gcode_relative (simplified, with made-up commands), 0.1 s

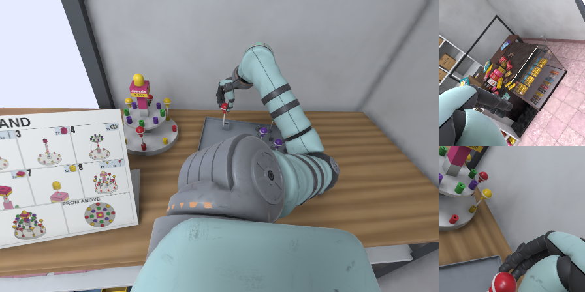R 44 -668 180, 0 2 -100, 57 -82 -2, 20, tips 12 22 104, 21 54 105, 5 55 105. L 414 292 456, 1 0 -100, -100 0 -1, 81, tips 13 10 103, 18 -89 104, 3 -90 105. Base. Head -85 44. Camera 42 -83 563, 1 -72 -69, -99 -9 9

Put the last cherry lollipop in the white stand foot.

T1 G91 G1 X23.7 Y-3.8 Z-2.9 A0.2 B-0.1 C0.4 S5.6
